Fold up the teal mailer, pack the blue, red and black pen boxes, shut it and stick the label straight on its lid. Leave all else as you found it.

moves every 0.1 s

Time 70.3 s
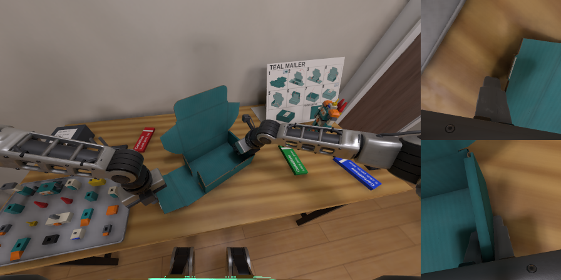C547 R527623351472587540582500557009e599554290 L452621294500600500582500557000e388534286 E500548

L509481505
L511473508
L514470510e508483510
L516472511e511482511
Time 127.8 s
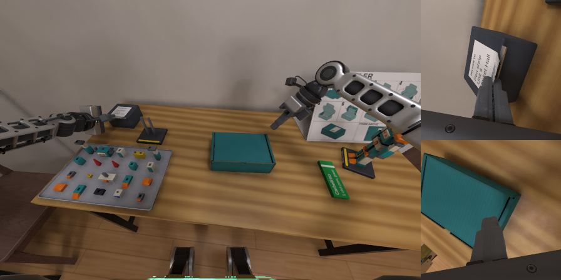C547 R557590350458591502577535554000e609547283 L384603384510552585495586449000e380540274 E500548

hold
Le500503499
hold
Le500504498
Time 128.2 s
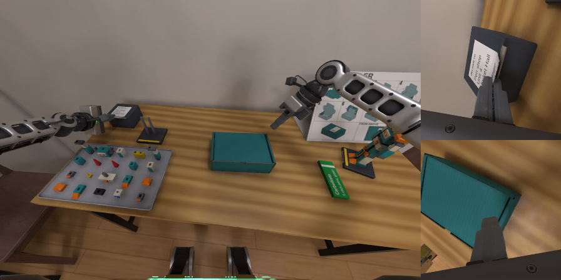C547 R557590350458591503577535554000e609547283 L384603384510552585495586449000e380541273 E500548

Le500506498
Le500506498
Le500507498
Le500509496
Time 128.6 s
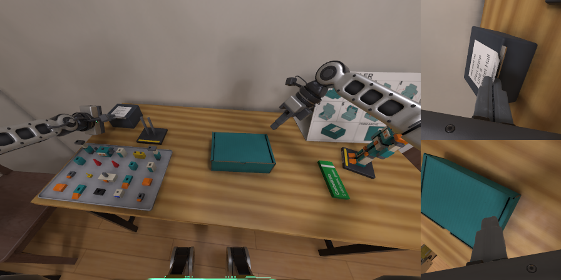C547 R557590350458591502577534554000e609547283 L384603384510552585495586449000e380544272 E500548

Le500511495
Le501513495
L500505497e500510495
L500502497e499504496
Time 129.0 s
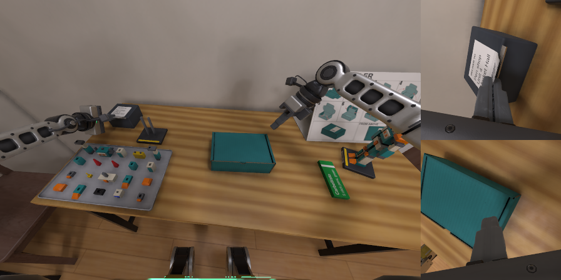C547 R557590350458591502577535554000e609547283 L384603383509551585495586449000e380548269 E500548

L500499497
hold
L500496498498500501500
L501485502496500501500
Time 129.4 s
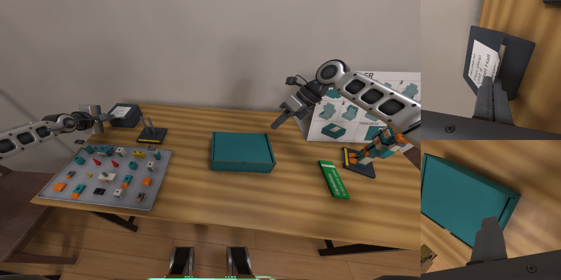C547 R557589350458591502577535554000e609547283 L384603383509553584494585447000e379547269 E500548

L501474506493500501500
L501464506489500501500
L501457504486500501500
L500454497485500501500
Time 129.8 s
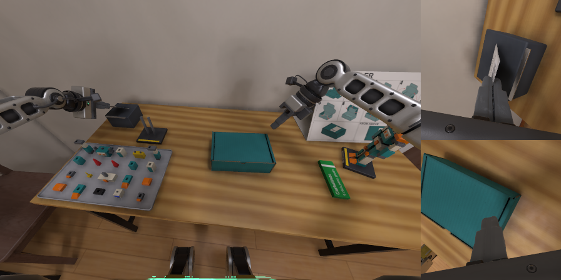C547 R557590350458591502577534554000e609547283 L385590385508564577493577437000e379540272 E500548

L504458491487500501500
L516469489493500501500
L531479490
L545485488
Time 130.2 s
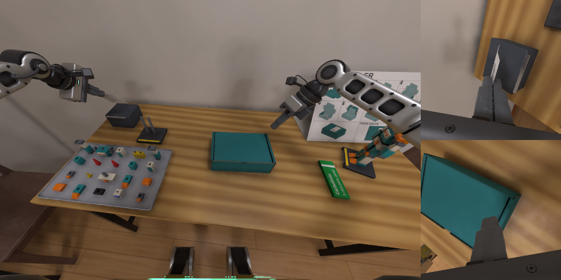C547 R557590350458591502577534554000e609547283 L392572381507574567492567426000e379534273 E500548

L553487486500499500500
L556490485
L556492485
L556494485
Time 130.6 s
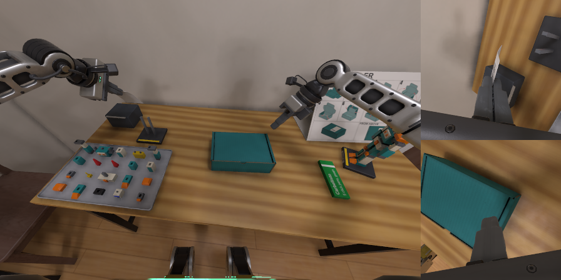C547 R557590350458591502577535554000e609547283 L413568375506574567493567426000e379533274 E500548

L556495485
L556497485500499500500
L556499485e516498522
L556501484
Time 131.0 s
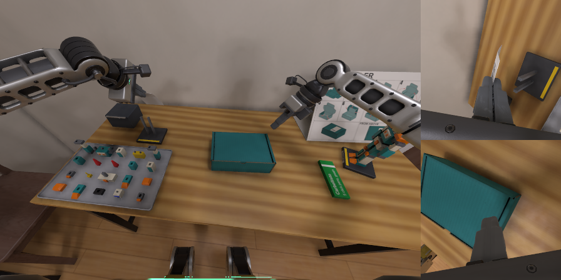C547 R557590350458591502577534554000e609547283 L438566368506574567493567426000e385533282 E500548

L556502484500499499500
L556504485
L556506485
L555509485499499500500e538503528
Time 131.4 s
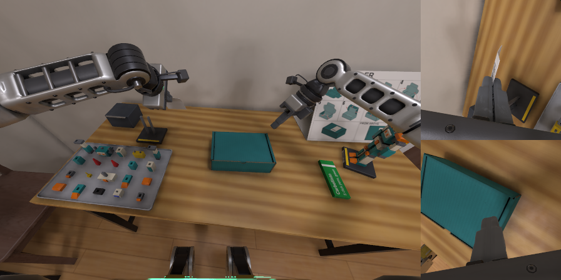C547 R557589350458591502577534554000e609547283 L463567362505574567494567426000e397534294 E500548

L555511485e541504526
L555511485e543505523
L555512484e548505521
L556510484500499500500e550511517
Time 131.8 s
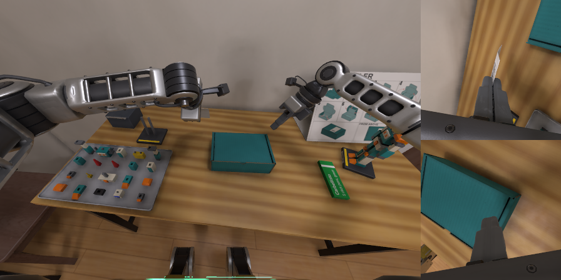C547 R557590350458591502577534554000e609547283 L490573354505574567495567426000e417537305 E500548

L556509485e555520512
L555509485e556527505
L555509485e557526500
L555509484501500500500e557521495
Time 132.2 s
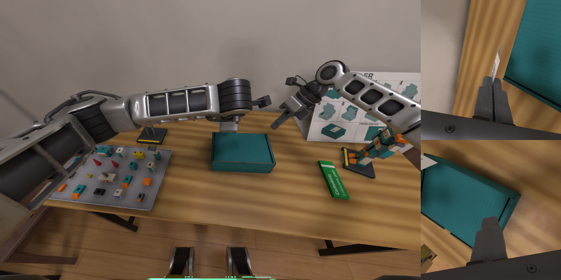C547 R557590350458591502577534554000e609547283 L512576348504575566496567425000e442547308 E500548

L552509485e553515492
L541507488500499500500e542509491
L528504492e528506492
L513502496
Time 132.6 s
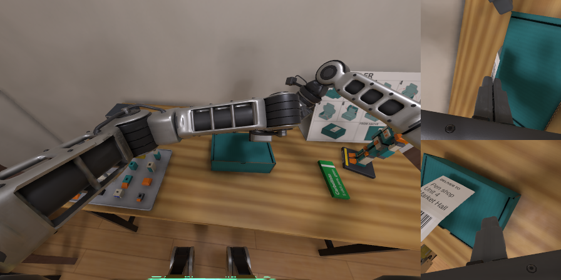C547 R557590350458591502577534554000e609547283 L533580342502574567497567426000e461552304 E500548

R500500500 L503501499
hold
hold
hold
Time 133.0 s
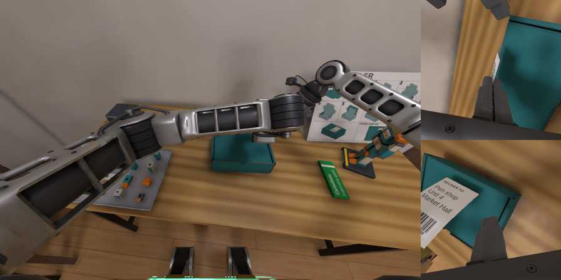C547 R557590350458591502577535554000e609547283 L534580342503574567497567426000e462552304 E500548

hold
L500499500
hold
hold
L499509500499500500500
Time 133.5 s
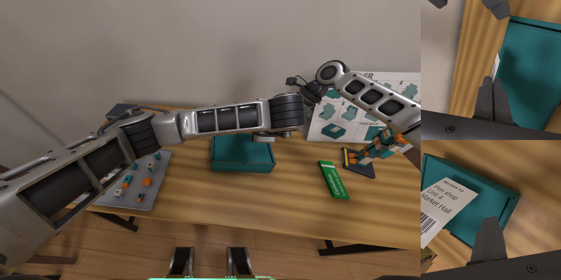C547 R557590350458591502577535554000e609547283 L534580342503574567497567426000e461552304 E500548

L499518499498500500500
L499521494498500500500e498515495
R498501500499500500500 L499520487497500500500e499519493
R488504500497500502500 L499520484496500500500e499520491
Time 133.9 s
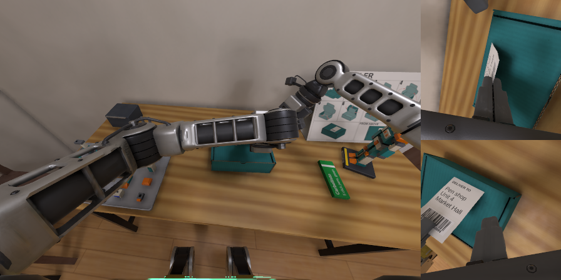C547 R556590350457590501577535553000e609547283 L534589338503577563497563423000e461558302 E500548

R477507501495500505500 L499521485496500500500e499519491
R472509502495500506500 L499523488497500500500e499517492
R471509501495500505500 L499524491497500500500e499514493
R471509501494500505500 L500520495497500501500e499510494
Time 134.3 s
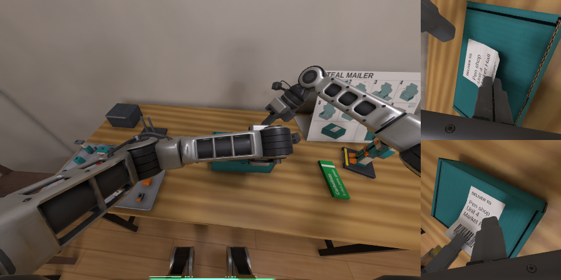C547 R544594351450587494574546550000e603551288 L533599333503580559497559420000e460565298 E500548

R474509501494501505500 L500514498498500500500
R484506501497501504500 L500507500499500500500
hold
R500499500
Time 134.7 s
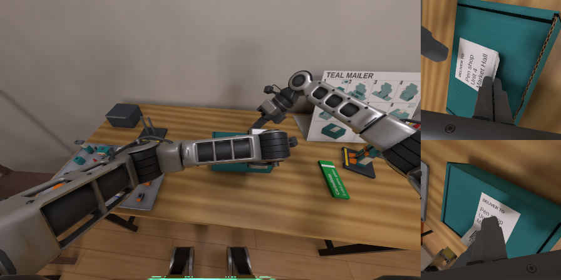C547 R538596351446584491572551547000e598553291 L533602333503581558496558419000e460567297 E500548

hold
hold
hold
hold
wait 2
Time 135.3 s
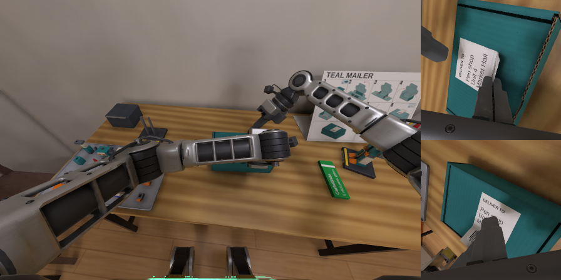C547 R538596351446584491572551547000e599553291 L533602333503581558496558419000e460567297 E500548

R488511500
R478521501
R483524501
R495519500
